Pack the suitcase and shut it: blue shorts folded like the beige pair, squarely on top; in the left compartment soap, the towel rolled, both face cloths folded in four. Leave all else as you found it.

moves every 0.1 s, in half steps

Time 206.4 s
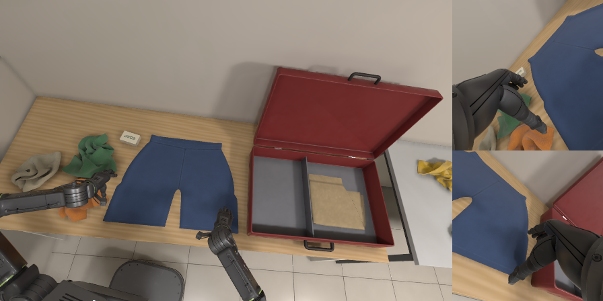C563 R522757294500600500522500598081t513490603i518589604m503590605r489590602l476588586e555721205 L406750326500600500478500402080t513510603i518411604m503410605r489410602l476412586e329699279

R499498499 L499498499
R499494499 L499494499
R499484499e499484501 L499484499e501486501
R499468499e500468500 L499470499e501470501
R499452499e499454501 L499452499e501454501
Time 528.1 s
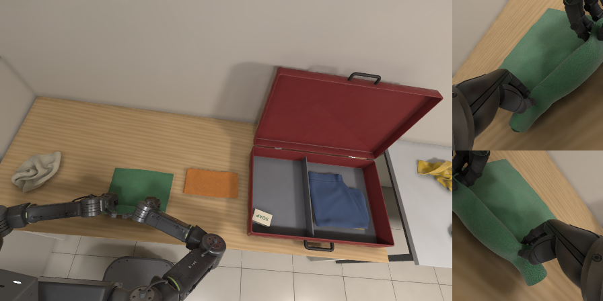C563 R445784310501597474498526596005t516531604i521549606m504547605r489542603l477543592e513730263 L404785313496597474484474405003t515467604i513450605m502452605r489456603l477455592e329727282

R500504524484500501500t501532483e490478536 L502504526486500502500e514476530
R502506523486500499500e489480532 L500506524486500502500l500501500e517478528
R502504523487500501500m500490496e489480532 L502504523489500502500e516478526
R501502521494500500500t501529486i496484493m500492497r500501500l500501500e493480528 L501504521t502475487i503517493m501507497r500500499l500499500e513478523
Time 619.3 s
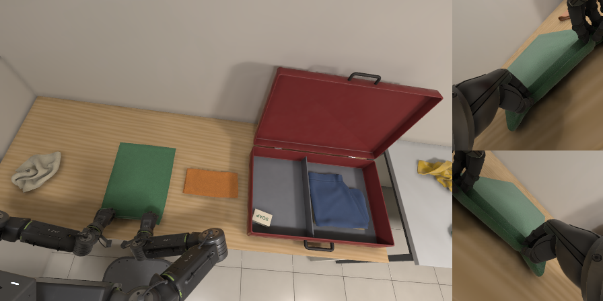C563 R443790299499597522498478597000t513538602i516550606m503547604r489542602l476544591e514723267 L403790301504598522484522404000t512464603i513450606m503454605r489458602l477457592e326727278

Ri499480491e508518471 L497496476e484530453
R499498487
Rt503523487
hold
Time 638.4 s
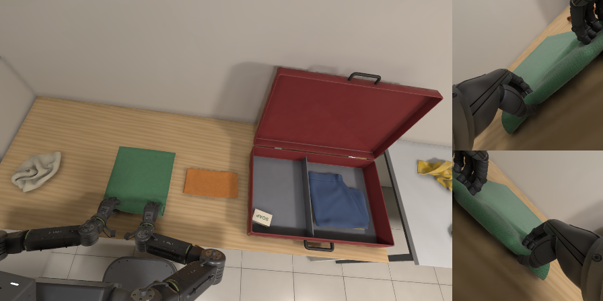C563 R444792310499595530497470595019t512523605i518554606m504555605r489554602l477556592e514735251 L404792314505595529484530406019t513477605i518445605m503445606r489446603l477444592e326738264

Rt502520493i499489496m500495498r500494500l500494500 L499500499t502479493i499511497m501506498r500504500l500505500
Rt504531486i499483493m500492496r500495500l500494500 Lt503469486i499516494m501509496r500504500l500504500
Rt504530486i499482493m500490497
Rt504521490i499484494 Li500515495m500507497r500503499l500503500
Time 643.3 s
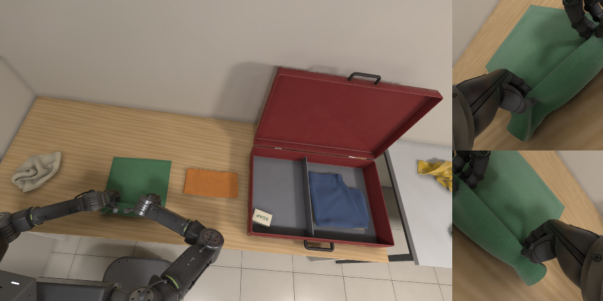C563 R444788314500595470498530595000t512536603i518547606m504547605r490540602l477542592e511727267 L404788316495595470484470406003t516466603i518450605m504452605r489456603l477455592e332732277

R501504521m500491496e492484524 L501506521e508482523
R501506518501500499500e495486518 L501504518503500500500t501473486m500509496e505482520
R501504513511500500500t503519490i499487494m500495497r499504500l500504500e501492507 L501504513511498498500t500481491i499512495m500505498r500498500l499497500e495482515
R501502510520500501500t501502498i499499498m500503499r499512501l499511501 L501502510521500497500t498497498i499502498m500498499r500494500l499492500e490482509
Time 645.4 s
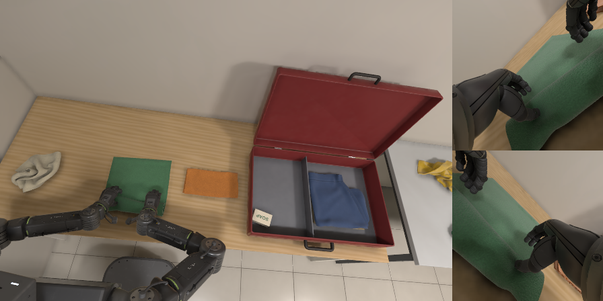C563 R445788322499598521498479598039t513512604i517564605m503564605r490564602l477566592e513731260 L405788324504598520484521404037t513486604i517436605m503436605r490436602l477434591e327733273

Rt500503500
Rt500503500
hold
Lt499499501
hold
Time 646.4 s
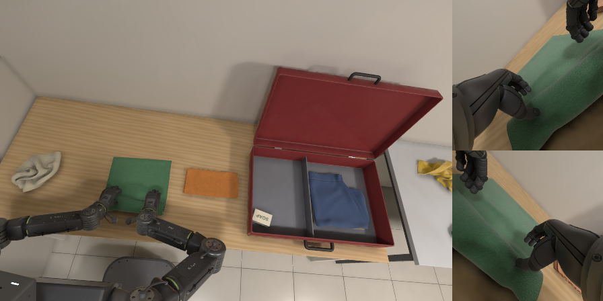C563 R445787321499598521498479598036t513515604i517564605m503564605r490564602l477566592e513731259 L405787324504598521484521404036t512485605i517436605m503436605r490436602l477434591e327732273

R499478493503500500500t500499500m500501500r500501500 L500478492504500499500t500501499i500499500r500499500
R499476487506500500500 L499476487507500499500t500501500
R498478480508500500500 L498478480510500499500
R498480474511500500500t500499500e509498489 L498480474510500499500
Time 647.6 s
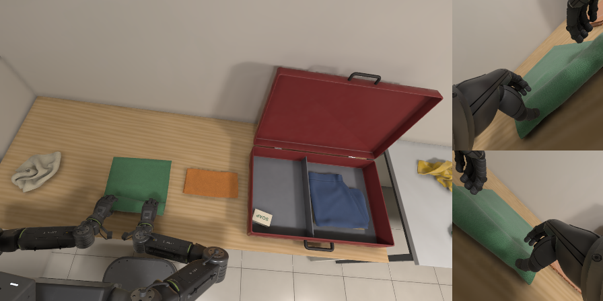C563 R444782310499594534498466594038t513514604i517564605m503565605r490565602l477566592e516732252 L404782313506594534484534407038t512486605i517435605m503436605r490435602l477434591e323735266

R500500497501500501500
hold
hold
hold
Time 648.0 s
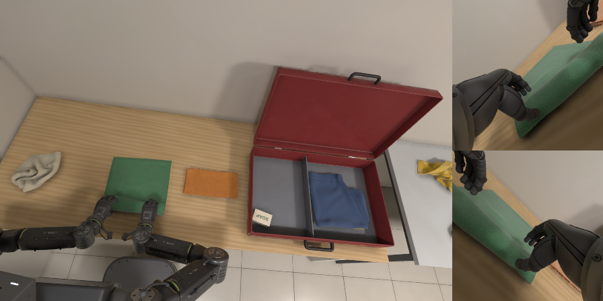C563 R444782310499594534498466594038t513514604i517564605m503565605r490565602l477566592e517732252 L404782312506594534484534407038t512486605i517435605m503436605r490435602l477434591e323735266

R499508499t500502500r500498500l500499500 L500506500497500500500t500503500i500498500m500497500r500498500l500497500
R499516499t501509499i500496500m500498500 L499514501494500500500
R499522499t500503500i500499500m500499500 L500520503493500501500
R500524497499500499500t500509499i500495500m500497500 L500522503491500502500
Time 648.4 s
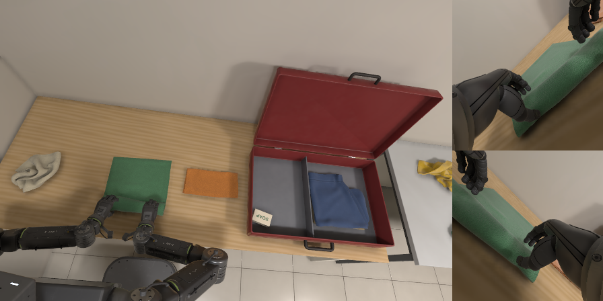C563 R444785310499594534498466594031t513519604i517562605m503564605r490564602l477565592e516733252 L404785313506595531484532407042t512488605i517433605m503433605r490433602l477431591e324735266

R500522500t499496500i500501500m500499500 L501522501
R500522500 L501520501
R500520500m500501500 L500520500
R500518500 L500518500
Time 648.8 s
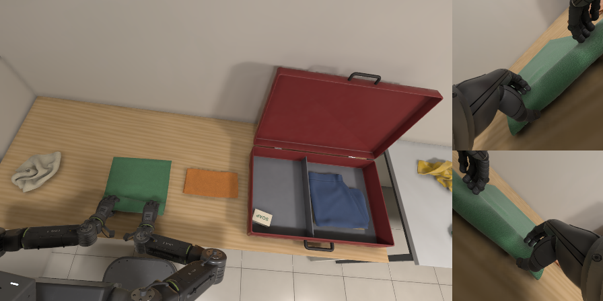C563 R444788310499594534498466594034t512516604i517563605m503563605r490563602l477565592e515734251 L404788313505596529484529406043t512489605i517433605m503433605r490433602l477431591e325736266

R500516500e497502506 L499516501
R499512501 L500514500
R500510503 L499512501
R500510503t501502500i500498500m500498500r500497500l500497500 L500510500t500496500i500503500m500503500r500503500l500504500
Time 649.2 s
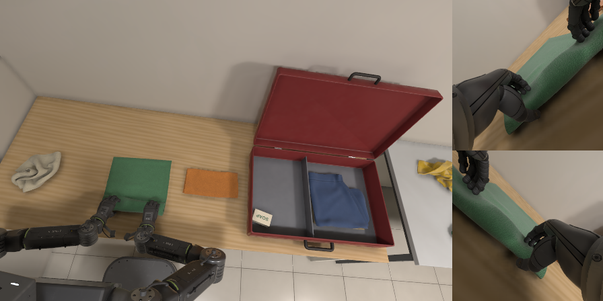C563 R444791311499594534498466594035t512516604i517563605m503563605r490563602l477565592e514735252 L404791314505596529484530406043t512489605i517433605m503433605r490433602l477431591e325737266

Rt501508500i500492500m500492500r500495500l500492500 L499506501t500491500i500508500m500508500r500508500l500510500
Rt501504500i500497500m500498500l500495500 Lt500487500i500512500m500512500r500512500l500514500
R500502500t501516496i500492498m500496499r500496500l500496500 L499502501t500488500i500512500m500512500r500511500l500506500
R501502501t502527491i500486496m500493498r500495500l500497500 L499502501t501493498i500504499m500502499r500505500l500503500
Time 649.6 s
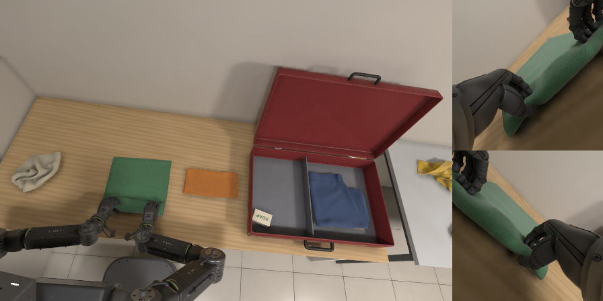C563 R444791311499594534498466594021t513525603i517558605m503559605r490558602l477559592e514735252 L404791314505595529484530406021t512477605i518443606m503444605r490444602l477442591e326737265

Rt503529488i500483495m500491497 L500502503t502481494i500511497m500505498r500505500l500504500
R501500501t502522491r500496500l500497500 L500504503t503471487i499517494m501508497r500505500l500506500
R501500501t502517492i500486496m500493498r500496500l500496500 Lt503473488m501509498
Rt502517492 L499504501t502480490i499514495
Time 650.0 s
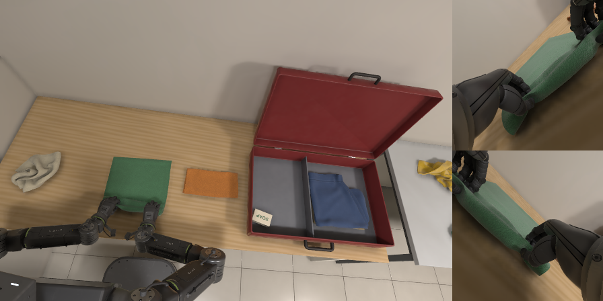C563 R444791311499594534498466594007t514535601i518554604m503555604r490554603l477555592e514735252 L404791315505595529484530406005t514465601i517447604m504447604r490448603l476448591e326737266

R500502503t502518491i499485495m501492498r500496500l500497500 Li500515495m500507498r500503500l500502500
Rt502519491i499484495m501492498l500497500 L497504503t502482491i500514495r500504500
R500502503m501492498r500496499 Lt502485493i500513496m500506498l500502500
Rm500492498l500498500 L497504503t501489496i499511497m500505499r500504499
R501502501t501516492i499486495r500496499l500498500 Lt500493498i499509498m500504500
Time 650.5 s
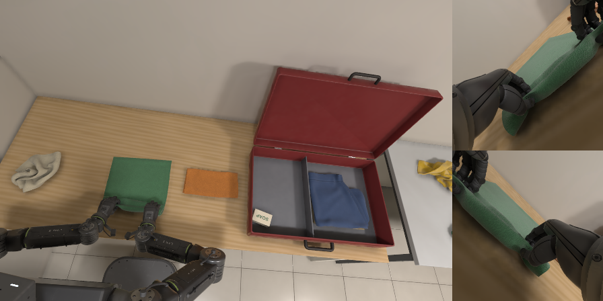C563 R444791312499594534498466594006t515535601i518553605m503554604r490551602l477551592e514735252 L404791315505595529484530406005t514466602i518448605m504448604r490450603l476450591e326737266

Rt502520490i499484494m500491497 L497504503t501484493i499513496m500506499l500501500
R501502501t502521489i499483494 Lt503477488i499517493m500508497r500504499l500502500
L497502503i499517493
R501500501t502522489l500499500 Lt503477488m500508497
Ri500483494m501491497r500497500
Ri500482493 Lt503477488i500518493
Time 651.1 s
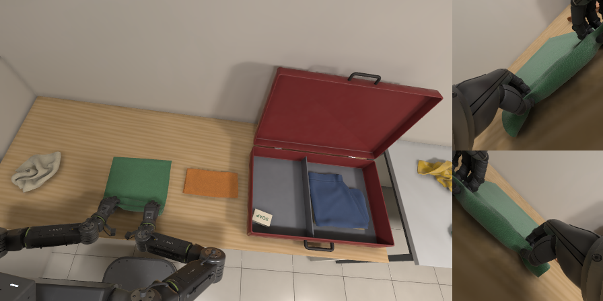C563 R444791312499594534497466594006t514535602i517553605m503553605r489550603l477549592e514735252 L404791316505595529484530406004t513465602i517448605m503449605r489452603l477452591e326737266

R500500494t502523488l500499500 L496502493t503476487m501508497r500503500l500501500
R499500482m500490497r500497499 L495500480497498500500
R500500470497500500500l500499500 L494500467m501509497
R499498463i500481493 L495498459
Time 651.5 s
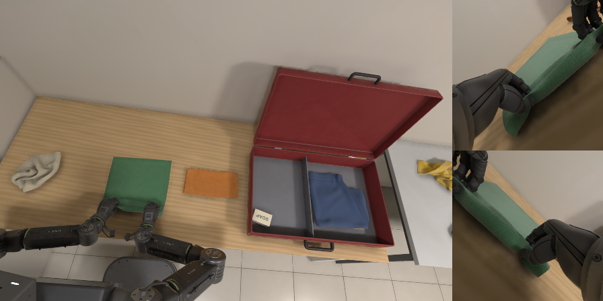C563 R444791310499594533497467594005t514535602i516553605m503552605r489549603l477548592e514735252 L404791313505596528484529406004t513465602i517448605m504449605r489452603l476453591e325737265

R499496457494500500500m501490496r500497499l500499500 L496498455496500501500t503476487
R499496457 L496498452i500519493r500503499l500501500
R499496457t503524487r500496499 L498498453496500501500
R499498460497500500500m501490496e504508475 L498498453t503475487m500510496e493510471
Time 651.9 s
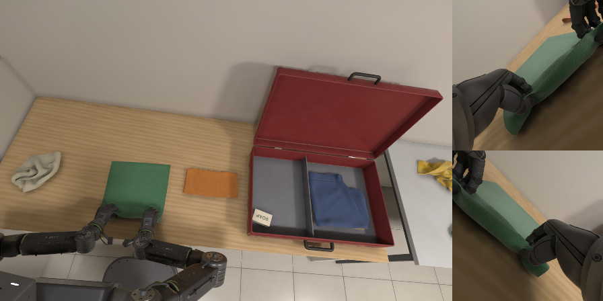C563 R444790303499595531497468595005t514534602i516552606m503552605r489548603l477548592e516735249 L403790306505596527484527405004t516466603i522450606m504449605r489453603l476454591e324738262

R497496459496500501500e502512463 L496496455497500500500r501503499e493514460
R497496459494500500500e500516456 L498496453496500501500t501474486l500501500e495518450
R499496463l500499500e500514459 L497496462m500510496r501503499e496516455
Ri501481492 L498498474i494518492
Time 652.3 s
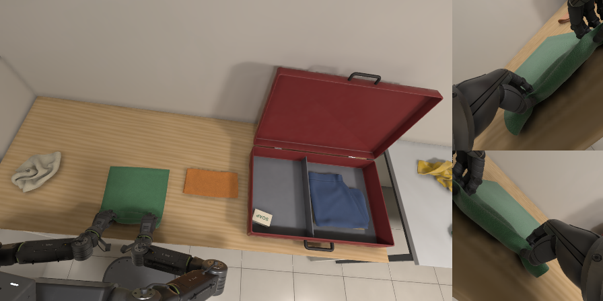C563 R443790297499596529497471596005t514534602i516552605m503552605r489547603l477547592e516737243 L403790299504597525484525405003t516466603i522450606m504450605r490454603l476455591e323740255

hold
Lt502473486i496519492
Li503520492r500502500
hold
Lt504473485l500501500
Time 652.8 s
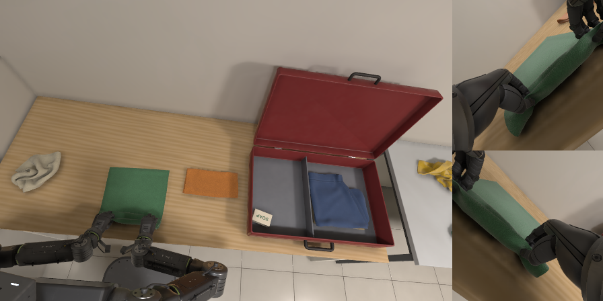C563 R443790297499596529497471596005t514534602i516552606m503552605r489547603l477547592e516738241 L403790298504597525483525405003t513465603i513449606m503451606r490456603l476455591e323741254

Lm501510495
hold
R500494506492502500500 L498494504494500500500
R501488513483502499500 L500488511487500501500
R501484518475500499500 L499484517480498502500
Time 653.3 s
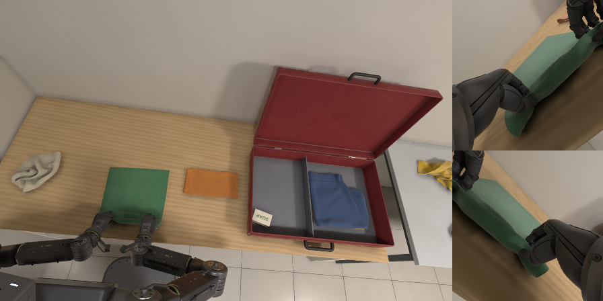C563 R443789297499597526498474597005t514534602i517552605m503552605r489547603l477547592e516737242 L403789299504597522483523404003t513465603i513449606m503451605r490456603l476456591e323740255

R502484523472500499500 L501484521476498503500
R502486526469500499500 L502486523474500505500
R500488527466500499500 L502488526472500504500
R500492530466500499500 L502492528469500504500
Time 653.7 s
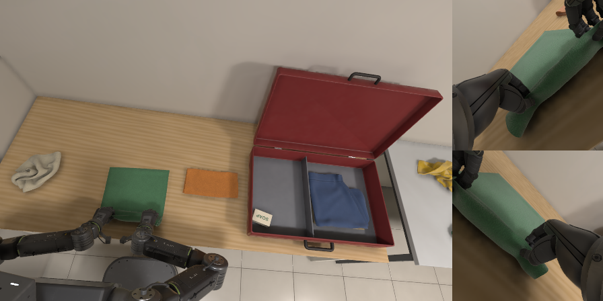C563 R444787301500600509498491600005t514534602i517552605m503551605r489547602l477547592e516735248 L403787302501600509484509402003t513466603i514449605m503451605r490456603l476456591e324739260

R500494530466500499500 L502494531467500506500i503520492
R502496531466500499500t502525487 L501496534467500506500
R502498531466500499500e487482548 L501498534467500506500
R502500531469500499500e487480550 L503500533469500504500i502520492r500501499e521482549
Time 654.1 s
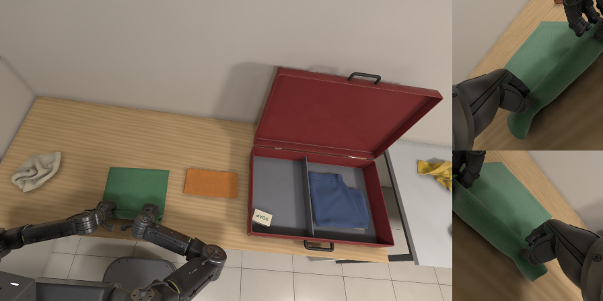C563 R444787305501599490498510599005t514534603i517551605m503551605r489546602l477547592e513733255 L403787307498600490484490402003t514466604i515450606m503451605r490456603l476456591e327737266

R502500531473500500500t503526486m500491496e487478550 L503502533472500504500e519480547
R500502530475500499500e488478546 L502502531476500503500e518478546
R502504528477500499500e485478543 L502502531479500503500t503471484r500501500e520480542
R500504524483500499500e489480538 L500504527483500502500l500501500e514480536
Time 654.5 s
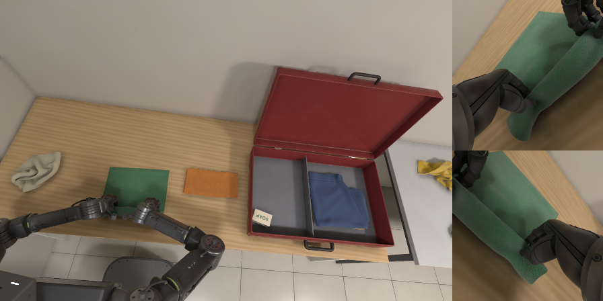C563 R444787310501597475498525597005t514533603i516551605m503550605r489546602l477547592e511730263 L404787312496597476484475404003t514467604i514450605m503452605r490457602l476456591e330734273

R501504521e493482528 L501504521e510482529
R501504518i500482493e496484522 L501504518e506484524
R501504516e498486518 L501504516500500500500t503471484e503484519
R501502513508500500500t501519491i501487495m501494498r501501500l500502500e502492509 L501502513510500499500t502478489i502515494m500506497r500498500l500497501e496484517
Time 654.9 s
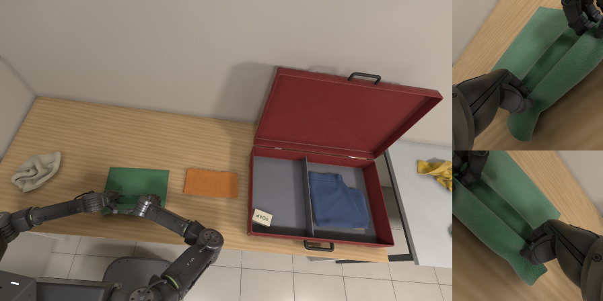C563 R444788313501596471498529596005t514533603i516551605m503550605r489546602l477547592e510727267 L404788315495596471484471406003t514467604i514451605m503452605r490457602l476457591e331731278

R500500508518500502500t500503498i501497498m501501499r500507500l500508500e507498496 L500502508519500497500t500494497i502504498m500499499r500493500l500493501e490482512
R500500506525500501500t499490501i501505500m501507500r501507499l500511500 L498500507526500495500t499508500i502495499m500493500r500488500l500487500
R500498503528500501500t498488501i500507500m500507500r500510500l500508500 L500500506528500496500t498510501i502494500m500493501r500492500
R500498503530500500500t498487501i500506500m500507500l500507500 L501500504528500496500t498510501i502494500m500494501r500492500
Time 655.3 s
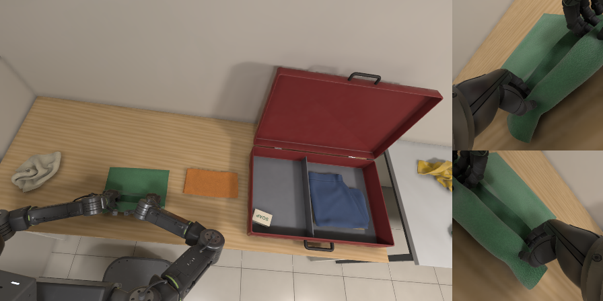C563 R444788315500598482498518598016t514527604i517555605m503556605r490553602l477556592e512727266 L404788317497598483483482403013t514472604i517447605m503447605r490448602l476446592e330729278

R500498503531500501500t498491501i500502500m500502500r500504500l500502500 L500500503528500496500t498507501i502497501m500498501r500497500
R501498504528500501500t498489500i500505500m500505500r500506500l500507500 L501498504528500496500t499510500i501495500m500495500r500492500l500494500
R500498503527500503500t499486500i500508501m500507501r500509500l500509500 L500498503526500495500t500515499i500491500m500490500r500489500l500489500
R500498503525500501500t499487499i500507500 L500498503524500497500t500515499r500491500l501491500
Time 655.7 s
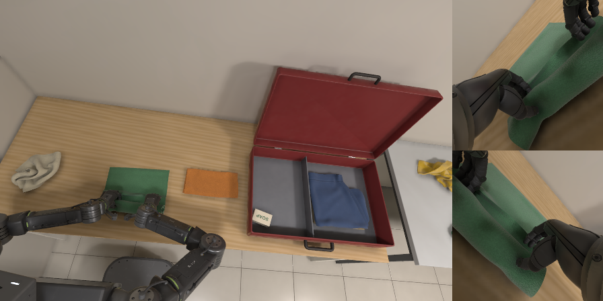C563 R444788317500600498498502600035t512514604i517561605m503561605r489561602l477563592e513729262 L404788319499600498483498401031t512484605i518440605m503440606r490440602l476439592e328731276

R500498503523500501500t500490499m500504500 L501496504523500495500t500512498r500494500l500494500
R500496503523500501500t500495500 L501496504523500495500t500503500
R500496503523500501500t500499500 L501496504523500495500t500496501e496504490
R500496503523500501500t500502501 L500496503521500497500t500493501l500499500
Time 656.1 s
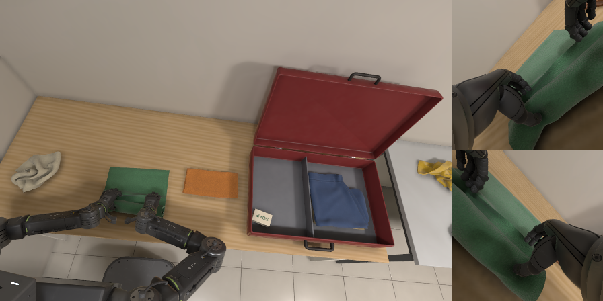C563 R444788318499599510498490599048t512505604i517565605m503565605r489566602l477567592e513731260 L404788320502599510483511402046t512493604i518435605m503434606r490434602l477433592e327732273

R500494500523500501500t500504500 L500494503521500497500
R500490500518500499500t501505501 L500490500519500497500t501495500
R499486499514500501500t501505500 L500486500514500498500
R499482496510500499500t501505500 L499482496510500499500
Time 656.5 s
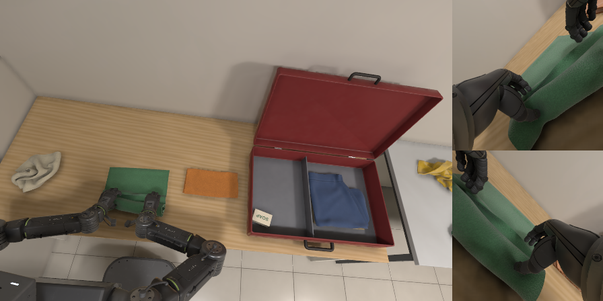C563 R444786319500598521498479598044t512509604i517565605m503565605r489566602l477567592e514732257 L405786321504598521484521404040t513487604i518435605m503434606r490434602l477432592e326733272

R500478492508500500500t500504500 L500478492507500499500t500499500
R499476484508500500500 L499476484507500499500t500501500
R499476479510500502500e510496493 L498474477510500499500t500501500
R498478472511500500500 L497478470511500498500
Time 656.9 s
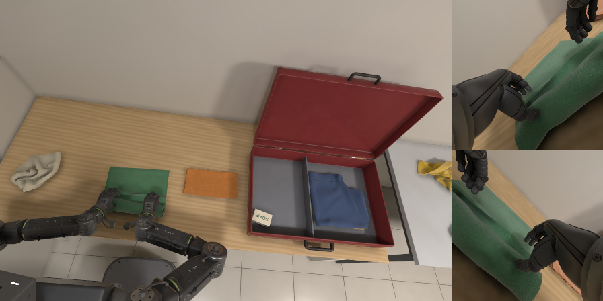C563 R444783317499597526498474597040t513513604i517565605m503565605r489566602l477567592e515732256 L404783320504597525484526405040t513487604i518435605m503434606r490434602l477432592e325733270

R498480469511500500500 L499482466511500498500
R497486467511500500500 L499488463511500498500
R497494467511500500500 L499494463511500498500
R499502466511500500500 L499502463510500499500e494516467
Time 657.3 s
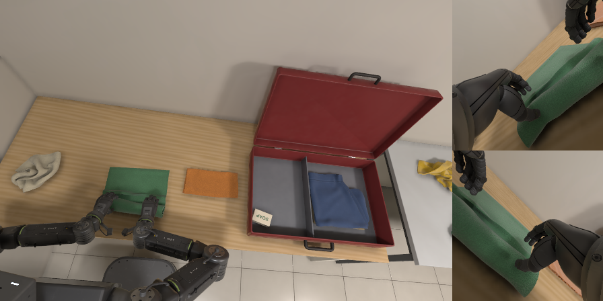C563 R444780312499595532498468595040t513513604i517565605m503565605r489566602l477567592e516732253 L404780314506595531484532407040t513487604i518435605m503434606r490434602l477432592e323734267

R500506467508500500500e501514472 L497506465510500499500e497520465
R500506476506500500500 L498506474e498516472
hold
hold
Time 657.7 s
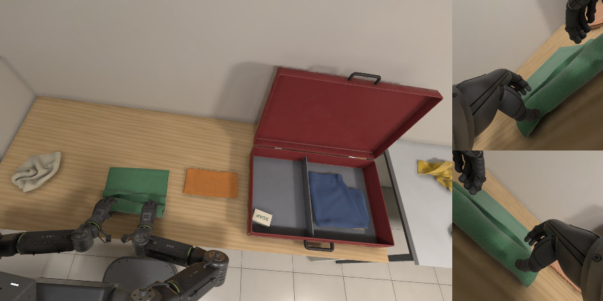C563 R444781308499593535498464593040t513513604i517565605m503565605r489566602l477567592e517734250 L404781310506593535484536408040t513487604i518435605m503434606r490434602l477432592e323737262

hold
hold
hold
R497510494t500501500r500498500l500498500 L497508500497500500500t500499500i500501500m500501500r500501500l500501500
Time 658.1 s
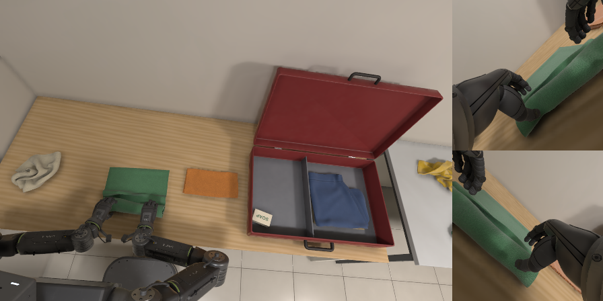C563 R444781309499593536498464593040t513513604i517565605m503565605r489566602l477567592e517734250 L404781310506593535484536408040t513487604i518435605m503434606r490434602l477432592e323737262

R496520493497500500500t501509499i500496500m500498500 L497520503494500500500
R496528493494500500500t500502500i500498500r500498500 L495528507491500502500
R496530493494500500500t500508499i500495500m500497500 L497530508491500502500
R497528494494500500500t499498500i501500500m500499500 L498526507
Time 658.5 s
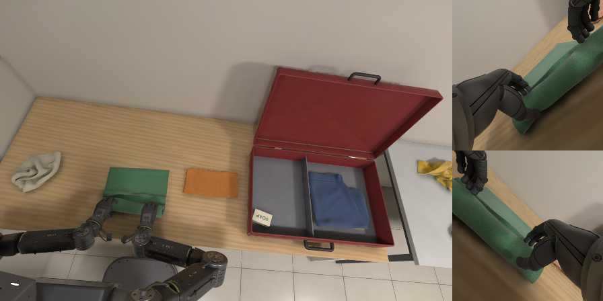C563 R443785308499594534498466594033t513518604i517562605m503563605r489564602l477566592e516735249 L403785311505595532484532407038t513486604i518436605m503435606r490435602l477433592e323737262

R497524497i500501500 L498524504
R497520500 L499520501
R499518501 L499520501
R501516501 L500516500
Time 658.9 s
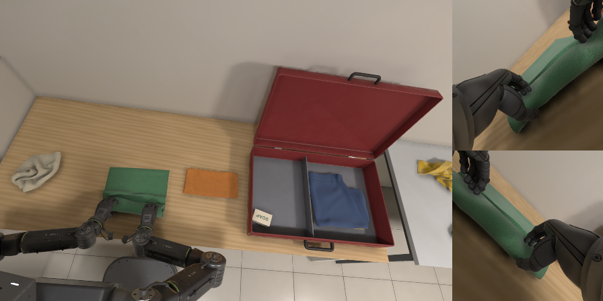C563 R443789308499595532498468595034t512516604i517563605m503563605r489564602l477566592e514736249 L403789312505595531484531406038t513486604i518436605m503435606r490435602l477433592e324738262

R501514501 L500514500
R500512500 L500510500
R500510500 L500510500
hold
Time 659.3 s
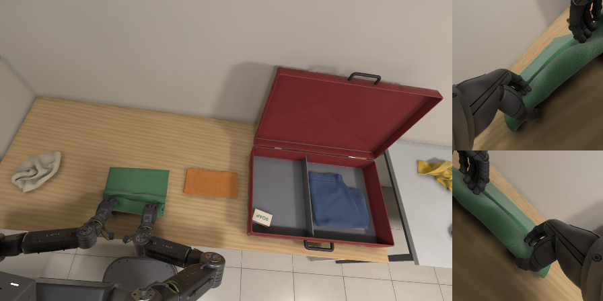C563 R443791308499595532498468595035t512516604i517564605m503563605r489564602l477566592e514737248 L403791312505595531484531406038t513486604i518436605m503435605r490435602l477433592e324738262

hold
Ri500499500r500499500 L500502500
Rt500502500i500498500m500498500r500497500l500498500 Lt500497500i500503500m500503500r500503500l500503500
Rt500507500i500492500m500492500r500491500l500492500 Lt500492500i500508500m500509500r500509500l500508500
R500502500t500506500i500493500m500494500r500494500l500494500 L499502501t500488500i500511500m500512500r500512500l500512500
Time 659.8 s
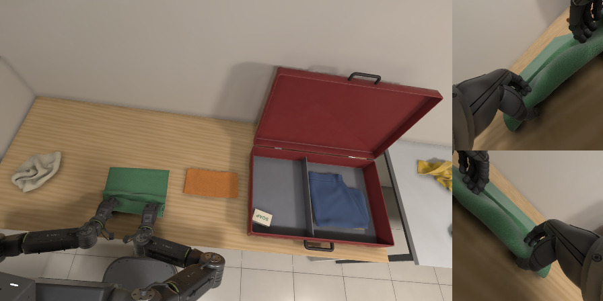C563 R443791308499595532498468595032t512518604i517562605m503562605r489562602l477563592e514737248 L403791312505595531484531406033t513484604i518438605m503437606r489438602l477436592e325739262

Rt501511498i500494499m500497499r500495500l500495500 Lt500497500i500502500m500501500r500506500l500506500
Rt502523493i500487497m500494498r500496500l500496500 Lt501487497i499508498m501504498r500506500l500506500
Rt503530488i500483495m500491497 Lt502476491i499514495m501508497r500505500l500505500
Rr500496499 Lt503469487i499519494m501511497
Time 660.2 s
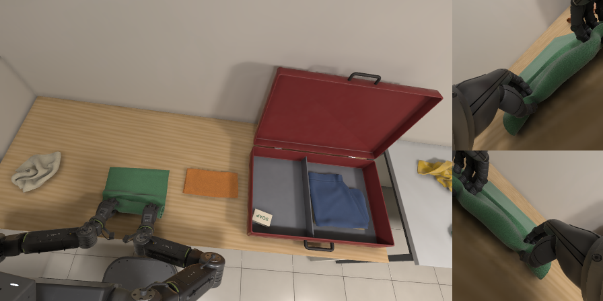C563 R443791308499595533498467595011t514533601i518555605m503558604r489557603l477557592e514737249 L403791312505595531484532406014t514471603i517445605m504444604r489445603l477445592e325738262

Rt502519491i499485495m500491498r500495499l500497500 Lt502476489r500504499
R501504499m501491498l500497500 L499504499r500503499
Rt502518491i499485495m501491498r500495500l500497500 Li500516494m500509497r500504499l500502500
R503504500i500485495m501491498l500497500 L497504500t502480490
Rt502519491i500485495m500491498r501496500 Lt502481491i499516495r500505499l500502500
Ri499485495m500490498r501496500l500498500 Lt501483492m500508498l500502500
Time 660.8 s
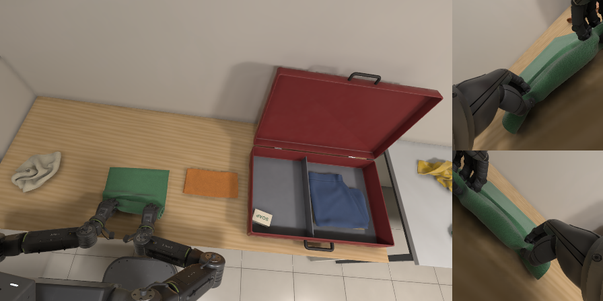C563 R443791309499594533497467594006t515535601i518553605m503555605r489553603l477552592e514737249 L403791313505595531484532407006t514466602i518447605m504447604r489449603l477450592e325738262

R500504500t501518491r500496499l500498500 L499506501t501485493i499514496
R500506500t501519491i499485495r500495499 Lt502482492i500516495m500508498
R501506501t502521489i500484494m501490496l500498500 Lt502479489i500518494m500509497r501504500l500501500
R501504501i500483494 L497504500t502478488m500510496
Rm501490497r501494498 L497504500t502477488i498518493r500504499l500501500
Rt501522488l500499500 L497504500i498518493r500504499
